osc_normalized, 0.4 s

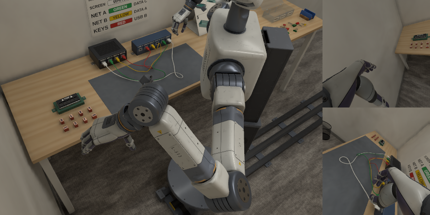R 244 -573 163, 1 2 -100, 76 65 2, 30, tips 14 24 124, 24 69 125, 6 70 125, -10 40 66, -22 39 59. L 396 483 478, 0 0 -100, -100 0 0, 96, tips 15 12 123, 21 -106 124, 4 -106 125, -13 -107 122, -28 -104 102. Base. Camera 243 875 1097, 4 -66 -75, -99 -10 4

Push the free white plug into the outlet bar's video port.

done
